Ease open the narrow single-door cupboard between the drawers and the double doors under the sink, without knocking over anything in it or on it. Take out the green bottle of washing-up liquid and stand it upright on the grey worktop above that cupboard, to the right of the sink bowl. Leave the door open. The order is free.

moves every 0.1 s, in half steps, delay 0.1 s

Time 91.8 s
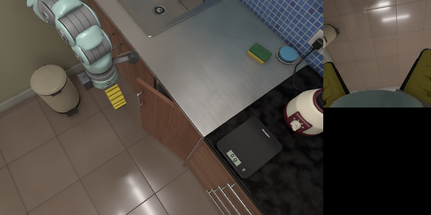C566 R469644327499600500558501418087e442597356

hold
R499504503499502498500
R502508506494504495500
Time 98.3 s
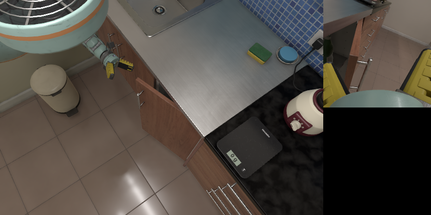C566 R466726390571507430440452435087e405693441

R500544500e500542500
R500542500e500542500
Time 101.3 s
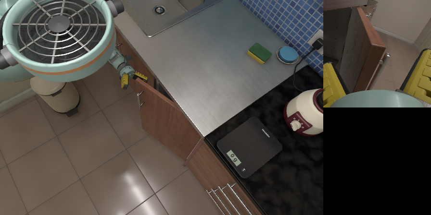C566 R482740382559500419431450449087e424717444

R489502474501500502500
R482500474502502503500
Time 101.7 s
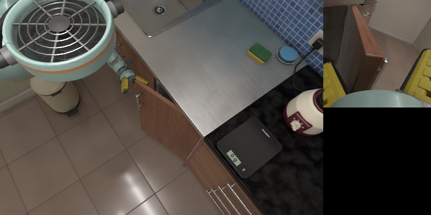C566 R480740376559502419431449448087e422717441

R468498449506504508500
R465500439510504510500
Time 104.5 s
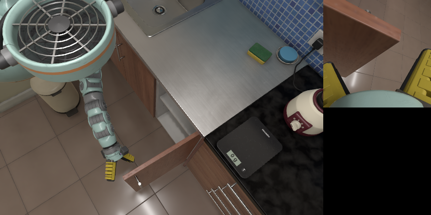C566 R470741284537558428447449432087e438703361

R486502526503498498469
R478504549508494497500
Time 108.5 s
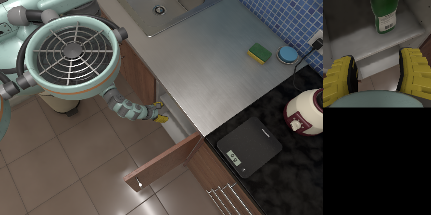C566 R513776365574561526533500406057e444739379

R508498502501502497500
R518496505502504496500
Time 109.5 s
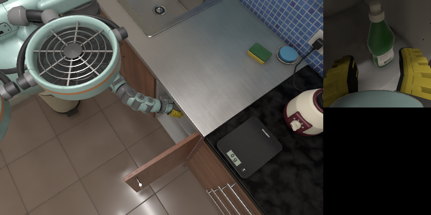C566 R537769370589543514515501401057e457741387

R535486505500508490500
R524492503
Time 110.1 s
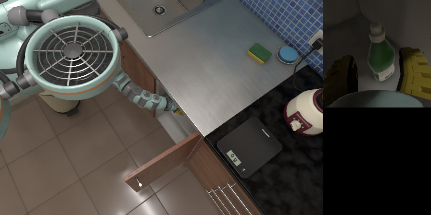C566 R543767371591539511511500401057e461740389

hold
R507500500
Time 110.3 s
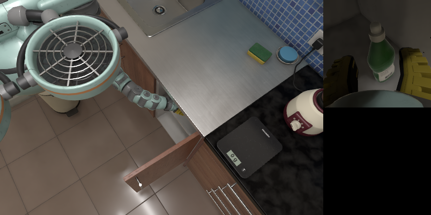C566 R543767371591539510511500401057e461740389

R514502500
R526504502
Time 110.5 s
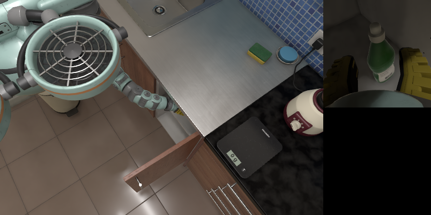C566 R544768371591539510511500401057e463740388

R534504503499500503500
R543506502
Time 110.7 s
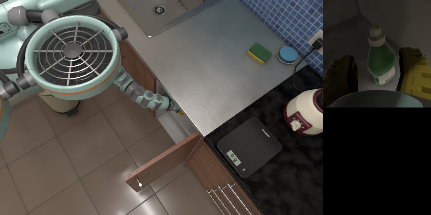C566 R548768372591540510511500401057e466739388

R547508502499500503460
R544508504499500503460
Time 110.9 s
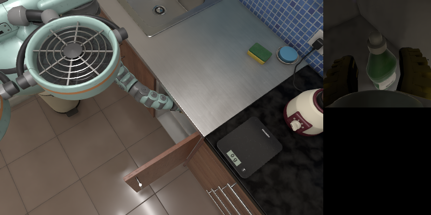C566 R553769372591540511511501401057e472737387

R535506505498500501460
R525508505
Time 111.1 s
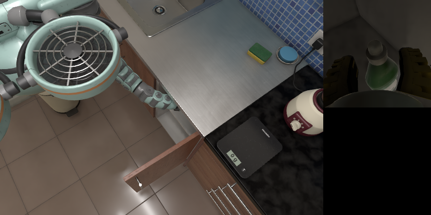C566 R557770373591541511512500401057e476736386

R517504500500500500500
R509502499501500502460
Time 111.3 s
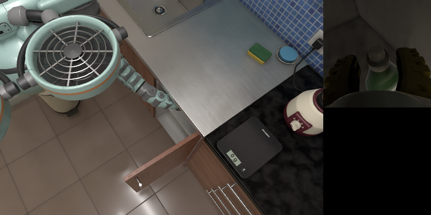C566 R560770373591541511512500401044e478734385

R502500499500500500460
R500500500500500500465
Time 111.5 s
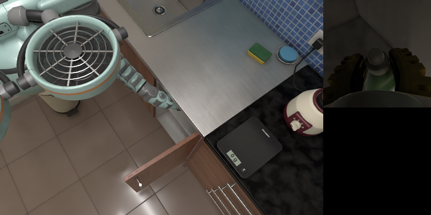C566 R560770373591541511512500401029e478734385

hold
hold
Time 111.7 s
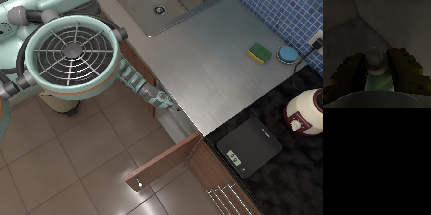C566 R560770372591541511512500401028e478734385

hold
hold
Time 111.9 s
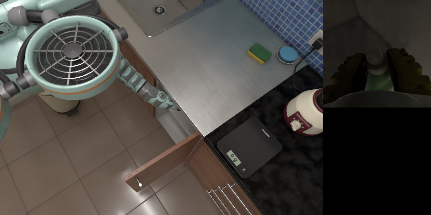C566 R560770372591541511512500401027e478734385

hold
R497494499
R489486495
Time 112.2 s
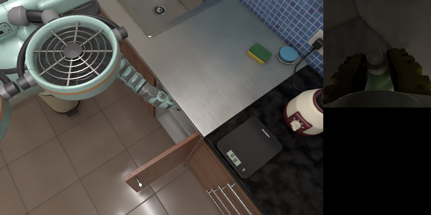C566 R560770372591541511512500401027e478734385

R480478485500496500500
R470478474499492498500
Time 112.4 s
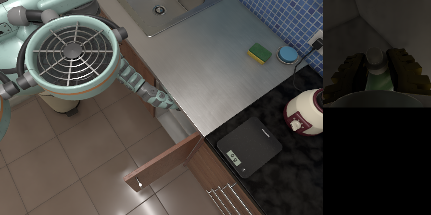C566 R558769372590542511512501401027e476735385

R454482461501490497500
R443490452501488497500
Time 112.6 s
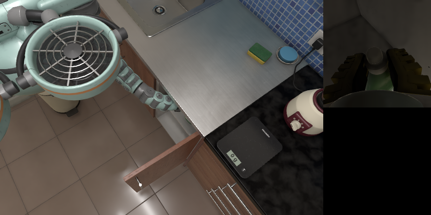C566 R554767369590542514515501401027e472735382

R435488445499490498500
R437478439499492498500
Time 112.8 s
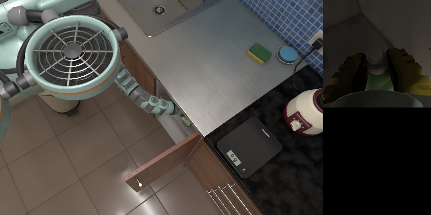C566 R547767364589542518520501402027e467735377

R439462440
R443448442499498496500
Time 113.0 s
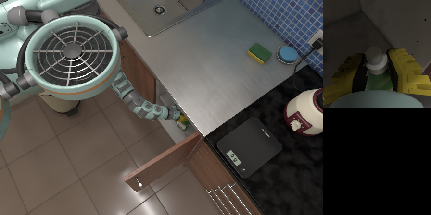C566 R540764357588542520522501402027e462734373

R445442445
R448440446501496497500
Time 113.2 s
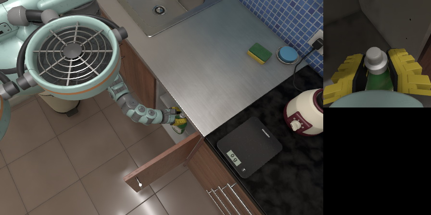C566 R533759351589542520522501402027e457732369

R452442448
R457446452
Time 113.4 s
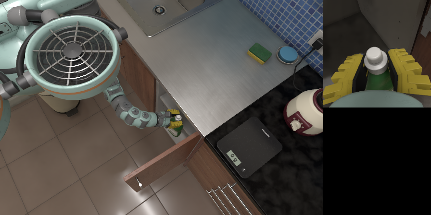C566 R527753346588542522523501403027e454729364

R465454459499498496500
R470462467499496496500
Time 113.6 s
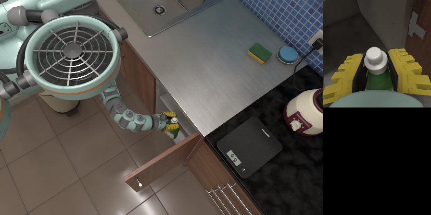C566 R523748341588542522524501403027e451726361

R479470476
R484480484
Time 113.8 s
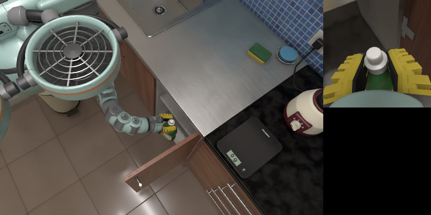C566 R520744337588541523525501403027e450725358

R494488492
R499494496
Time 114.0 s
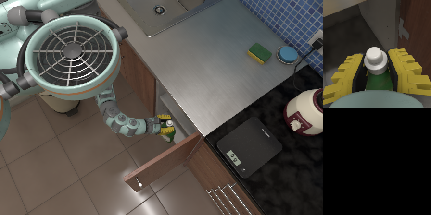C566 R518743336588541523525501403027e449724358

hold
hold
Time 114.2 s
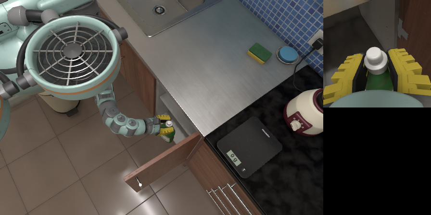C566 R518743336588541523525501403027e449724358

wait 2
R503496498
hold
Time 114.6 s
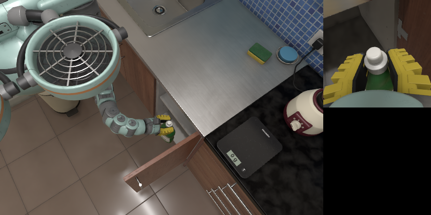C566 R518743336588541523525501403027e449724357

hold
hold
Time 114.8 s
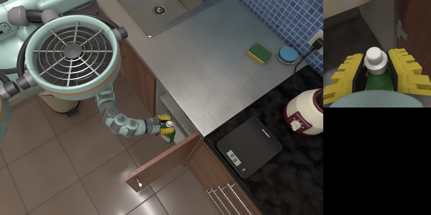C566 R518743336588541523525501403027e449724357

hold
R500488500e500488500
R502470499
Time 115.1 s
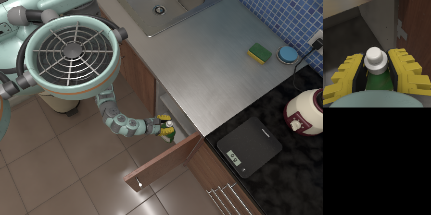C566 R518742336588540523525501403027e449723357

R502470499
Re508484504
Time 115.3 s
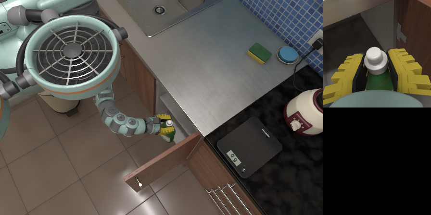C566 R518739336588541523525500403027e448721357

Re509488506
Re509488506
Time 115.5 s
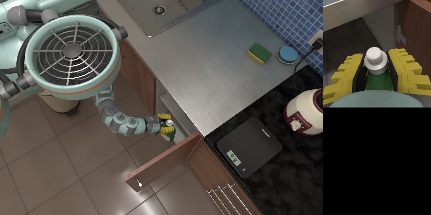C566 R518739336588541523525501403027e448721357

Re509488506
Re509488506
Re509488506
Re509488506
Re509488506
Re509488506
Re509488506
Re509488506
Re509488506
Re509488506
Re509488506
Re509488506
Re509488506
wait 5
Re504508502
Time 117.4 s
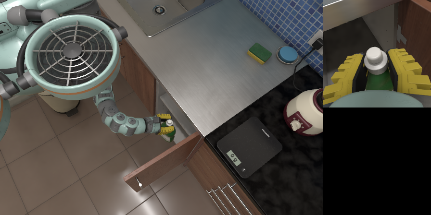C566 R518739336588541523525501403027e448721357

hold
hold
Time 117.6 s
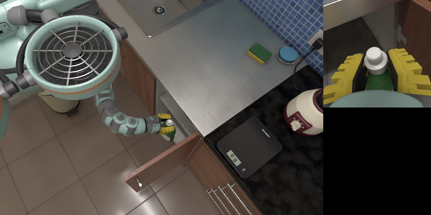C566 R518739336588541523525501403027e449722357

R498490497e507502500
R495478493
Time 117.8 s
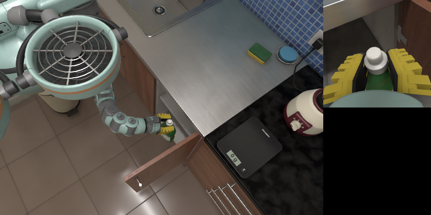C566 R518739336588541523525501403027e449723357

R497460488
R498452487500502500500
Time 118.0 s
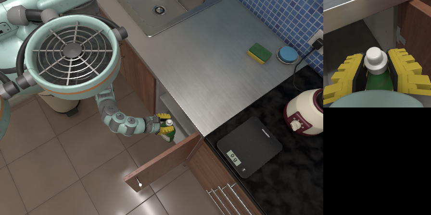C566 R518736335588541523525501403027e450721356

R500436483
R499424481
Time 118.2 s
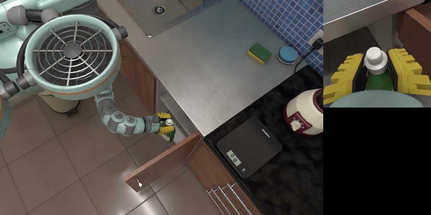C566 R517730333588541522524501403027e449718354

R500412478501502497500
R501406477
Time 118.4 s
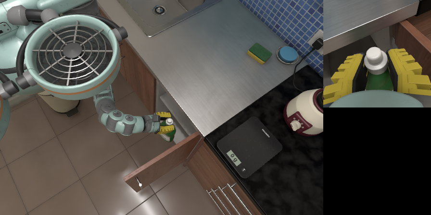C566 R517721331588541522524501403027e450712350

R503406479
R503402479
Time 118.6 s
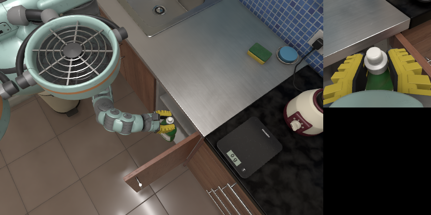C566 R517711329589541522523501403027e450706347

R503404479
R505404479
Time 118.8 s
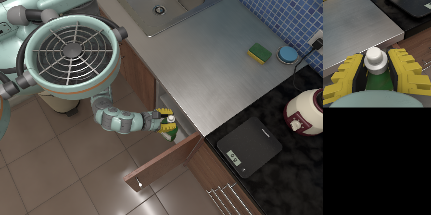C566 R517701327589541522523501403027e451698343

R508404483499498498500
R513404487499494498500
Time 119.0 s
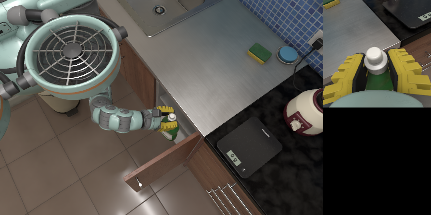C566 R518691324589541522524501403027e453690340

R524410500499490498500
R540420516499488498500
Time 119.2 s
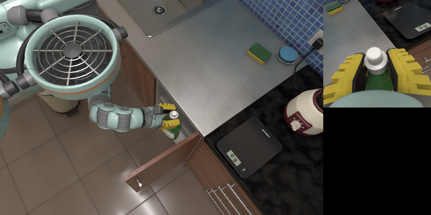C566 R519680323588541525526501404027e455681337

R557442536499490498500
R569464547
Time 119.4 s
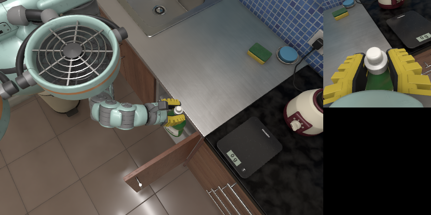C566 R524673326587541529531501405027e461675337

R575480556500500500500
R576486557500504500500
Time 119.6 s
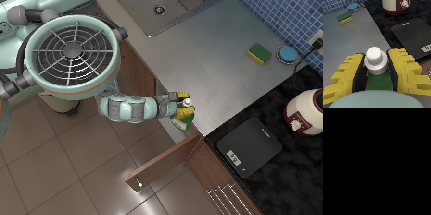C566 R532670332586541529532500405027e467674340

R576488557500506500500
R576490557502508499500
